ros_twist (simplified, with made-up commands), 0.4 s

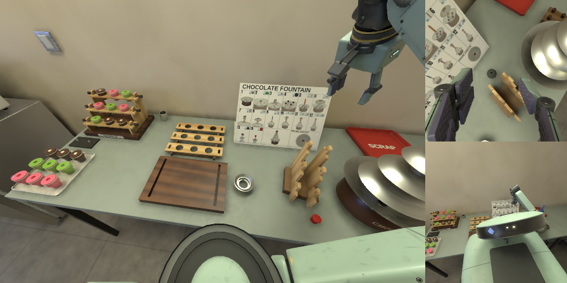R 634 -307 376, 27 -42 -87, -83 -55 0, 60. Base. Camera 236 10 550, 70 9 -71, 12 -99 0

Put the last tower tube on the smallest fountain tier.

twist: {linear: {x: 0.005, y: 0.013, z: -0.005}, angular: {x: 0.00, y: 0.00, z: 0.02}}
gripper: {position: 0.060}
cmd_vel: {linear: {x: 0.000, y: 0.001}, angular: {z: 0.000}}
